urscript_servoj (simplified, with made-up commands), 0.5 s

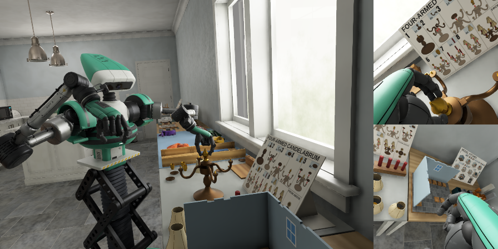R joints 46 73 -5 118 80 -95 21, 436 -335 384, -1 0 -100, 98 18 -1, 40, tips 15 9 117, 15 85 118, 6 43 74, -10 40 66, -22 39 59. L joints 85 38 -80 111 48 -108 106, 500 134 219, 1 -1 -100, -75 -66 0, 29, tips 15 -24 125, 23 -68 126, 7 -69 126, -10 -40 66, -21 -39 59. Torso joints 281. Base. Camera 1044 -833 538, -54 83 -16, 84 54 -8
right: servoj([0.8024, 1.2713, -0.0938, 2.0600, 1.3986, -1.6515, 0.3655])
right: rq_move(148)
right: set_thumb([0.015, 0.009, 0.117])
right: set_index([0.015, 0.085, 0.118])
right: set_middle([0.006, 0.043, 0.074])
right: set_ring([-0.010, 0.040, 0.066])
right: set_little([-0.022, 0.039, 0.059])
left: servoj([1.4807, 0.6659, -1.3998, 1.9333, 0.8382, -1.8843, 1.8428])
left: rq_move(177)
left: set_thumb([0.015, -0.024, 0.125])
left: set_index([0.023, -0.068, 0.126])
left: set_middle([0.007, -0.069, 0.126])
left: set_ring([-0.010, -0.040, 0.066])
left: set_little([-0.021, -0.039, 0.059])
set_torso([0.281])
set_base([0.000, 0.000, 0.0000])

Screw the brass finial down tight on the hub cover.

right: servoj([0.8046, 1.2712, -0.0938, 2.0605, 1.3998, -1.6529, 0.3667])
right: rq_move(147)
right: set_index([0.015, 0.084, 0.118])
right: set_middle([0.006, 0.044, 0.073])
right: set_little([-0.021, 0.039, 0.059])
left: servoj([1.6127, 0.6543, -1.5392, 1.9078, 0.9467, -1.8519, 1.9360])
left: rq_move(233)
left: set_thumb([0.017, -0.042, 0.121])
left: set_index([0.023, -0.059, 0.123])
left: set_middle([0.006, -0.059, 0.123])
left: set_ring([-0.010, -0.040, 0.063])
left: set_little([-0.021, -0.039, 0.056])
set_base([0.000, 0.000, -0.0001])
